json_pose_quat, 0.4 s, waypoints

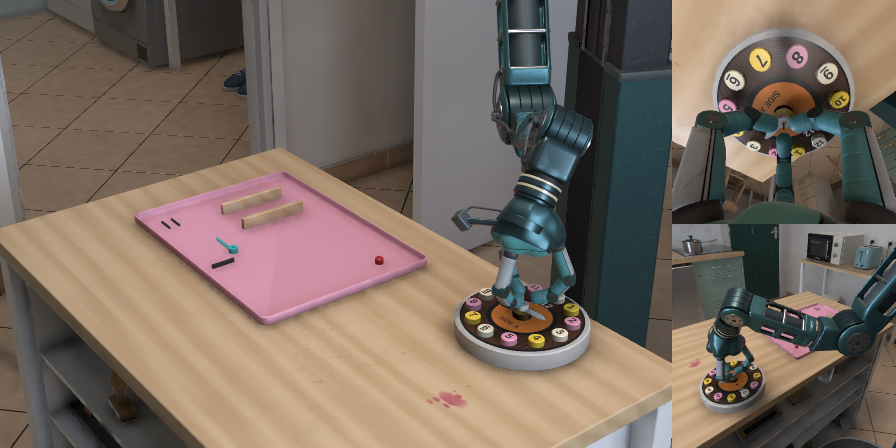R 200 458 54, 0 0 -100, -79 -61 0, 16, tips 0 -16 136, 14 8 136, -14 8 136. Base. Camera 684 1746 860, -15 -88 -45, -98 18 -2
{"arm": {"position": [0.200, 0.458, 0.054], "rotation": [0.000, -0.898, 0.441, -0.001], "gripper": 0.016, "thumb": [0.000, -0.016, 0.136], "index": [0.014, 0.008, 0.136], "middle": [-0.014, 0.008, 0.136]}, "base": [0.000, 0.000, 0.000]}

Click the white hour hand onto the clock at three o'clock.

{"arm": {"position": [0.200, 0.456, 0.044], "gripper": 0.005, "thumb": [0.000, -0.013, 0.136], "index": [0.011, 0.007, 0.136], "middle": [-0.011, 0.007, 0.136]}}
